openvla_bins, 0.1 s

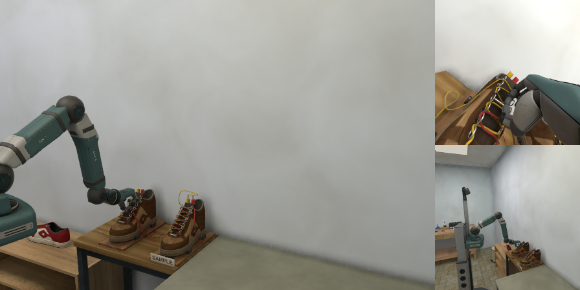R -360 270 1937, 29 75 60, 49 -65 58, 0, tips 18 38 106, 20 51 108, 7 44 65. Camera 876, 0 -97 -25

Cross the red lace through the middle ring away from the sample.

125 128 130 128 128 128 0 128 128 128 128 128 128 128 128 128
